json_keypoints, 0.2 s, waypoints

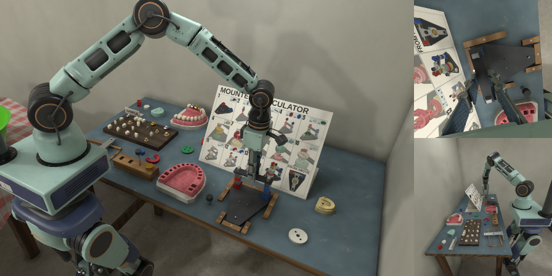R 337 -488 934, 0 -1 -100, -100 0 0, 24. Base. Camera -412 -714 1586, 73 39 -56, 48 -88 1
{"arm": {"points": [337.1, -486.2, 1054.2, 358.5, -487.4, 934.2, 314.9, -487.6, 934.3]}, "base": [0.0, 0.0, 0.000]}

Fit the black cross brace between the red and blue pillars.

{"arm": {"points": [338.1, -486.3, 1054.2, 365.1, -487.4, 933.9, 308.3, -487.6, 934.6]}, "base": [-0.1, -0.2, 0.000]}
